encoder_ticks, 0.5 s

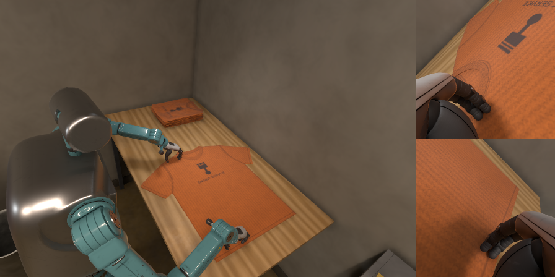R joints 26 28 -14 95 22 -71 15, 553 -304 816, 0 0 -100, 100 0 0, 60, tips 15 9 124, 21 84 126, 4 84 125. L joints 48 53 -58 95 36 -55 46, 553 311 816, 1 0 -100, -100 0 -1, 60, tips 15 -9 124, 21 -84 126, 4 -85 125. Torso joints 301. Base. Camera 75 -666 1788, 48 65 -59, 84 -53 10
2348,2366,1893,3133,2302,1242,2223,60,15,9,124,21,84,126,4,84,125,2596,2647,1393,3131,2454,1428,2568,60,15,-9,124,21,-84,126,4,-85,125,301,0,0,2048

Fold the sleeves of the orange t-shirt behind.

2350,2366,1892,3133,2303,1239,2223,60,15,9,124,21,84,126,4,84,125,2597,2647,1394,3131,2456,1425,2566,60,15,-9,124,21,-84,125,4,-85,125,301,0,0,2048
